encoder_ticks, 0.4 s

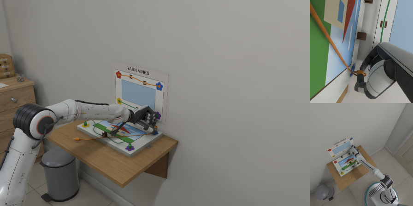R joints -7 25 89 -91 20 21, 865 -18 50, 51 -67 -54, 81 58 4, 3, tips 24 49 155, 26 81 157, 9 64 90, -14 61 80, -31 59 72. Torso joints 237. Base. Camera -66 -666 690, 75 54 -39, 60 -80 4
1972,2328,3060,1016,2270,2290,3,24,49,155,26,81,157,9,64,90,-14,61,80,-31,59,72,237,0,0,2048

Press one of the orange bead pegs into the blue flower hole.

1964,2326,3080,885,2286,2411,0,25,54,153,26,76,155,9,63,89,-14,61,80,-30,59,73,237,0,0,2048
